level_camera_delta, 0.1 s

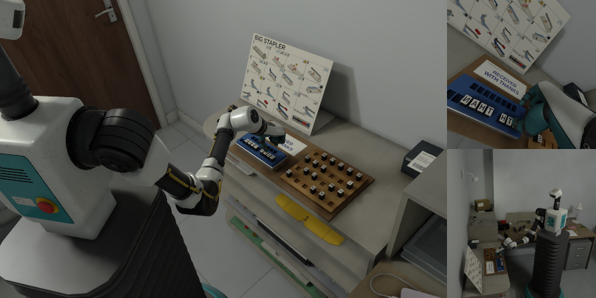R 40 881 957, 0 100 0, 82 0 58, 17, tips 15 24 124, 15 69 126, 7 42 71, -10 40 64, -22 40 58. Base. Camera 965, -10 67 74, 99 15 0

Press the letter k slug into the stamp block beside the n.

R544503464500499500500t500500500i500501500m500500502r500500501l501499502 B500500500
